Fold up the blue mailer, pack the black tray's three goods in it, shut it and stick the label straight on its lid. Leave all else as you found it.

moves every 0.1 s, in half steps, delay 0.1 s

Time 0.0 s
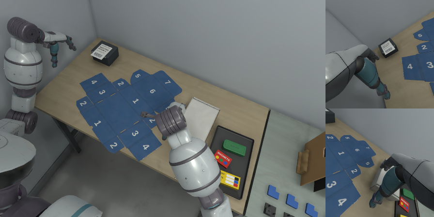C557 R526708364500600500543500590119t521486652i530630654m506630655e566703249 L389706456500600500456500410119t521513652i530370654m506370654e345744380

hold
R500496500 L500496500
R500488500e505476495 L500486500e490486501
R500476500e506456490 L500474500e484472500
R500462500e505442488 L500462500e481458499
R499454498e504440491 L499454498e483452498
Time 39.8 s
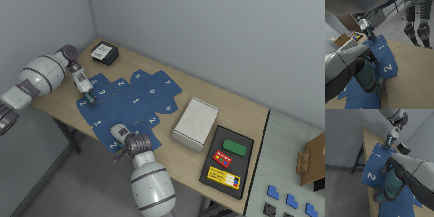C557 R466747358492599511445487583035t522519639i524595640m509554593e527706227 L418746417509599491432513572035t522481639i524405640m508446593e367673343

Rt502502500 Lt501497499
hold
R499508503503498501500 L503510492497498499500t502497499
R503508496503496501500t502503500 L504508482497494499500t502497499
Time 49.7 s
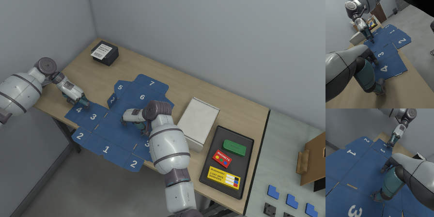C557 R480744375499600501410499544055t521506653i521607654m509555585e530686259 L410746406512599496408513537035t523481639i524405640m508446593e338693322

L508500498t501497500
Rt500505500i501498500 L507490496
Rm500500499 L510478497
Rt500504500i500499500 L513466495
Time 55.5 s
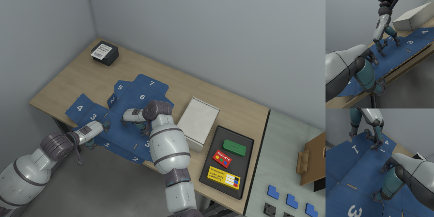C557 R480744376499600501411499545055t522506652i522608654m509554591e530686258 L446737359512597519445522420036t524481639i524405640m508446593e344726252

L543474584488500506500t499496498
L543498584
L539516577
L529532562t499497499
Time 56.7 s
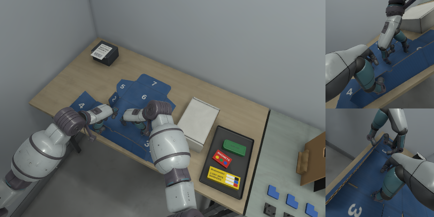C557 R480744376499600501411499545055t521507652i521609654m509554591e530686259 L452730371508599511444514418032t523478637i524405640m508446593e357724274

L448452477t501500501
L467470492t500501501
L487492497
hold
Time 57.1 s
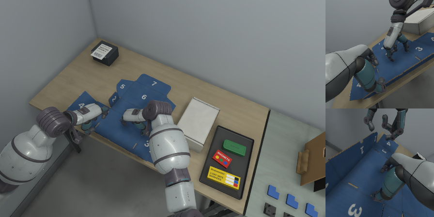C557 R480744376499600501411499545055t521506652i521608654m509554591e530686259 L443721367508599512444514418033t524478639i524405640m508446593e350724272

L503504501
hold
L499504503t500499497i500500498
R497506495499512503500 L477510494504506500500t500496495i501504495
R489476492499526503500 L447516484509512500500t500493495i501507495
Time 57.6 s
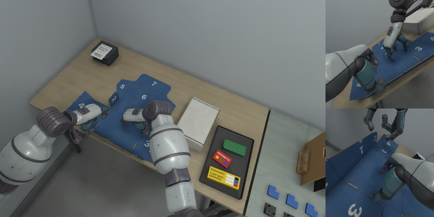C557 R480744376499600501411499545055t521506652i521608654m509554591e530686259 L443721367508599511444514418033t524478638i524405640m508446593e350724272

R483466489501540502500t501501501 L427522476511516499500t500491497i501510497
R478470487503550501500i499500500m500500502 L421518473513518498500t500499501i500502500m500500499
R476494479501554502500t500499500i499501500 L420524471511518499500t500505502i500501500m500499500
R476504479501554502500 L421526473511516499500t500503499i500502500m500499500
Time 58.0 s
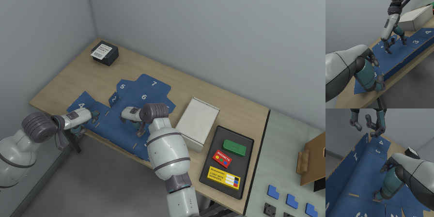C557 R478739374499600501424498565053t521508653i522608655m509554591e533689252 L431725363510598518436520425020t524471634i525414635m508446593e332721264

R477504480500552500500 L423526476511516499500t500500498m500500501
R471508479500552500500 L425530476511518499500t500497498
R470514477500548500500 L427538481507514501500t500495500
R471524474500542500500 L433548487504508500500t500495500e433462456
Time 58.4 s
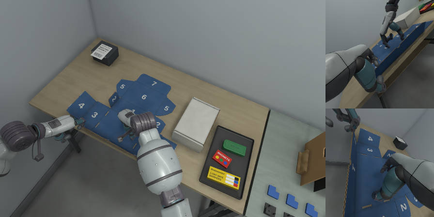C557 R473738370498600501453498588054t521507653i521608655m509554593e531696244 L416729359513596524428526435022t524473633i525415635m508445593e310712254

R482532482499528498500 L453562501t501498499i501503499m500500499
R493536490 L480572513t501493498i502509497m500500496
R502534499 L497554515t500499500i500499500m500500499
R500538500500500500500e496502493 L502528508i499497501m500500501
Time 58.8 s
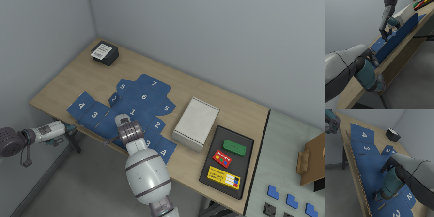C557 R469743367499600502473498596054t521507653i521608655m509554593e526703239 L406740358515595526426528439016t524468632i526419634m508446592e300707248

R501534497 L500508500
hold
Rt500503501
hold
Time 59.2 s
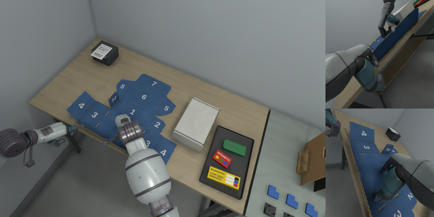C557 R469744367499600501473499596055t521506652i521609654m509554593e526702239 L406743359514596526426528438017t524468633i525416635m508446593e301707248

Rt501503501i501500500
Rt501503501
hold
Rt501503501i501499501 L502498504
Rt501503501i502499501 L503496505
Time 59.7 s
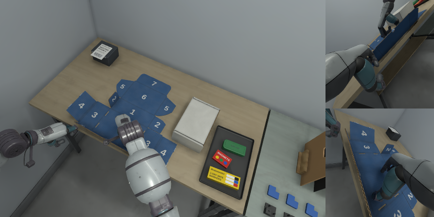C557 R469744367499600501473499596055t521506653i521609654m509554593e526702240 L406743359514596526426528438017t524468633i525416635m508446593e301707248

Rt501504501
L500500504
hold
Rt501504500
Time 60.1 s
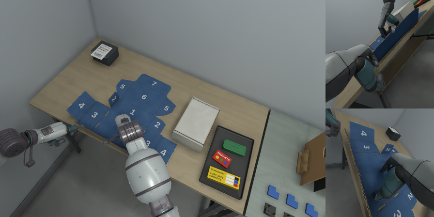C557 R470744367499600501473499596055t521507654i521609655m509554593e526702240 L406743359514596526426528438017t524468633i525416635m508446593e301707248

Le509508495
Le527520482
Ri501498500 Le544530471
Rt501505500 Le551532467
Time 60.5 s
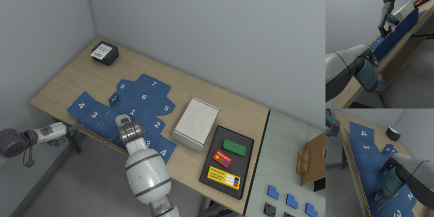C557 R470744367499600501473499596055t521507653i521609655m509554593e526702239 L406743359514596526426527438017t524468633i525416635m508446593e303709246

Le553532468
Le547526474
Ri501498501
hold
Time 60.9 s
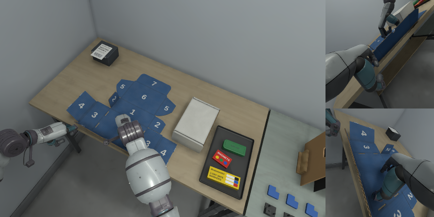C557 R470744367499600501473499596055t521506653i521609654m509554593e526702239 L406743359515596526426528439017t524468633i525416635m508446593e313715240

Rt501506501
hold
hold
L514496522
L526490543498498501500
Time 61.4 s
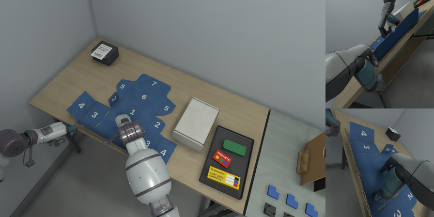C557 R470744367499600501473499596055t522507653i521609655m509554593e526702239 L406742359514596526426528439017t524468633i525416635m508446593e314715240

Rt501506500i501497500 L537486555
L541486553
L544486547500500500500
Rt500507501 L548484541e548516545
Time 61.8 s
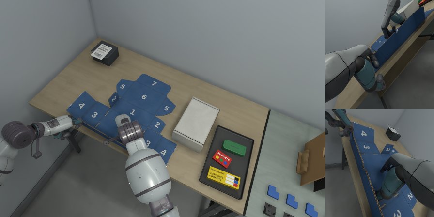C557 R470744367499600501473499596055t521506653i521609655m509554593e526702239 L412740367514596525427527438017t524468633i525416635m508446593e320718250

Rt500508501 L552488532e553518538
L557488525
L561492509
L563496495i500498500
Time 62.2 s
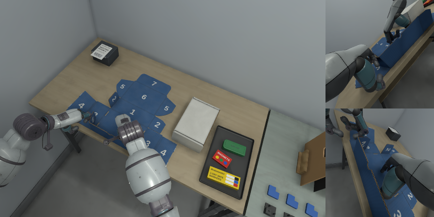C557 R470744367499600501473499596055t521506653i521609655m509554593e526702240 L422737374514596525427527438016t524468633i526417635m508446593e329721258

Ri501497500 L560500481501504502500
Rt501508500 L553504475502512504500
Rt501509500 L535504480504528507500
L519504488505542511500e447470559
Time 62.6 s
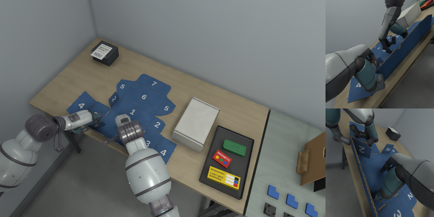C557 R470744367499600501473499596055t521507653i521609654m509554593e526702240 L433736371514596526424527440017t524468633i525415635m508446593e336723260

R499534498 L506504495506548512500i500500501
Ri501495501 L506506495505550513500
L508504494505550513500
L508506494505550513500t500499500
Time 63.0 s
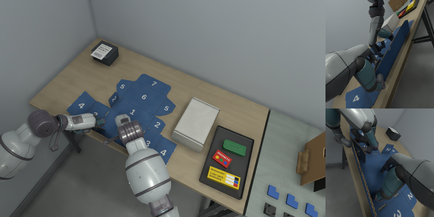C557 R470744367499600501473499596055t521506653i521609654m509554593e526702240 L436736368514595526408522467018t524468633i525415636m508446593e325716273

L508504494506550512500i500501500
Rt501510501 L506504495504548512500i500501499e479462565
L504504498502532508500
hold
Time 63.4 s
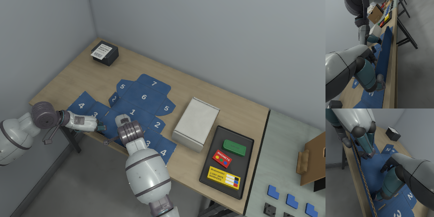C557 R470744367499600501473499596055t521506653i521609655m509554593e526702239 L437736366514595527401514501019t525469634i525415636m508446593e318707287

Lt497497499i500502499
Rt501511500 Lt496496499
Lt495496499
Rt501511500
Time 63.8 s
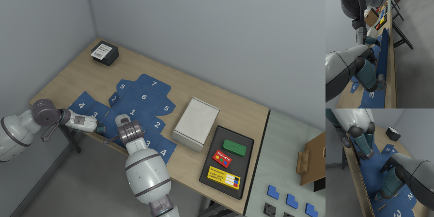C557 R469744367499600501473499596055t521506653i521609655m509554593e526702240 L437736366514596526401513506019t527469634i525415636m508446593e318706289

Lt494496499i500503499
Ri502495500 L505502504498492496500t494500499i500498498
L503498510495470491500t493505499i499494498
Rt501512500 L501496515492454488500t492509504i498489503
L497494520491446487500t492515511i497488509
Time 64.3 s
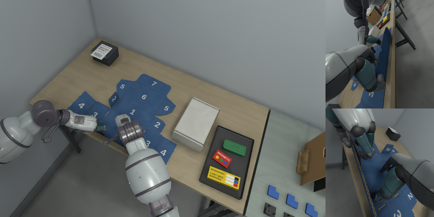C557 R470744367499600501473499596055t521506653i521609654m509554593e526702239 L437736366514596526401516497021t524470633i525412634m508446593e318708286

R501512497 L495494521493446486500t494519516i496483517e547548425
R500474500 L492496520493444486500t495516515i497483517e559552418
R504434503i501494501 L483484520494450488500t504510509i500493510e558542428
R509400500503502501500t499497500i499501500 L469464523496458488500t506502504i501500503e542526450
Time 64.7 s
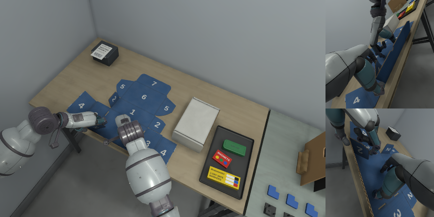C557 R470743367499600500473499596044t522515653i523605655m509554593e527702239 L436735370514596524412523460052t515491649i520391652m508446593e327718272

R513398491502504499500t499491500i498504500 L457450517499472494500e513508478
R512406485500506500500t499491500 L457448508499488498500t504499501e484494504
R510426488498506501500t500494500 L467454506501500502500t501500500e475486517
R504460495498504501500i500501500 L484476504
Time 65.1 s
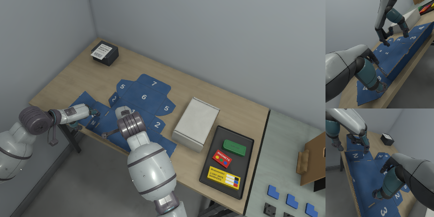C557 R472722366499600503475497597050t521510653i521607655m509554593e531697242 L430725373515596525423527442054t521492653i521391655m508446593e331720267

R502496499
hold
hold
L499502498
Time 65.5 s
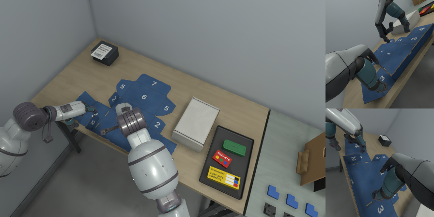C557 R473717366499600502477498597053t522508653i521608655m509554593e532696243 L428722374514596526422527443054t522493653i521391655m508446593e329719269

hold
R499506498 L496506497
R499508498 L495506496
L497506495
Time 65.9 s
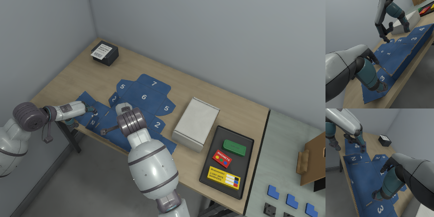C557 R473717366499600502477498597053t522508653i521608655m509554593e532696243 L427722374514596526422527443054t522493653i521391655m508446593e329719268

hold
hold
hold
R503504471504510498500t500503500i500499500 L525494505490508507500
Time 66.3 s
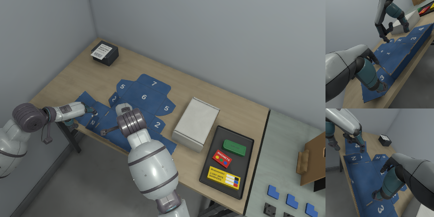C557 R473717366499600502477498597053t522508653i521608655m509554593e532696243 L427722373514596526422527443054t522493653i521391655m508446593e328719268

R509504444507518496500t500505499i500495499 L548484511480516513500
R515506427509522495500t500508493i500492493 L565472517472522516500
R517506428507522496500t502511485i502490488 L565476514472522516500
R516508429507524496500t503510481i503491483 L569482512477524516500
